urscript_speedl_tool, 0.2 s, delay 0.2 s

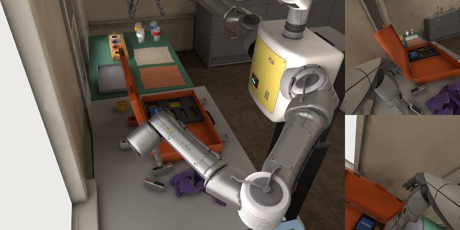R -97 396 1143, 0 100 0, -98 0 -19, 104, tips 9 -10 133, 25 112 135, 7 113 135, -11 113 131. L -62 735 731, 24 95 19, 45 6 -89, 104, tips 9 10 133, 25 -112 135, 7 -112 135, -11 -113 132. Base. Camera 938, 0 62 79, 100 0 0

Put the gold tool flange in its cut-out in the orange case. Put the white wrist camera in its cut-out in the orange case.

speedl(in_tool([0.000, 0.000, 0.000, 0.00, 0.00, 0.00]), a=5) # right
rq_move(0) # right
set_thumb([0.000, 0.000, 0.000]) # right
set_index([0.000, 0.000, 0.000]) # right
set_middle([0.000, 0.000, 0.000]) # right
set_ring([0.000, 0.000, 0.000]) # right
speedl(in_tool([-0.029, 0.001, -0.021, 0.03, 0.03, -0.03]), a=5) # left
rq_move(0) # left
set_thumb([0.000, 0.000, 0.000]) # left
set_index([0.000, 0.000, 0.000]) # left
set_middle([0.000, 0.000, 0.000]) # left
set_ring([0.000, 0.000, 0.000]) # left
set_base([0.000, 0.000, 0.00])
